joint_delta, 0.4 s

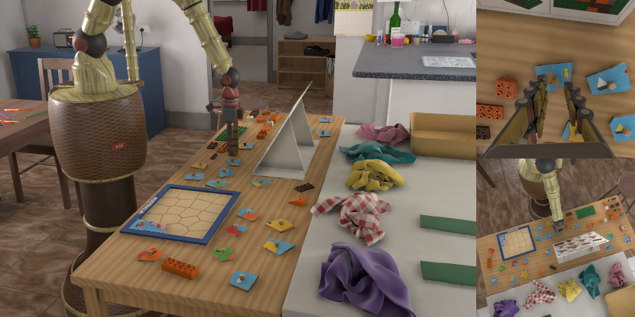R joints -38 30 38 85 -1 27 -7, 472 347 62, 0 -1 -100, 71 -70 0, 25. Torso joints 307. Base. Camera 1874 -626 725, -75 54 -38, 59 81 -3

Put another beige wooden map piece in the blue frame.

R503532510482507474491475
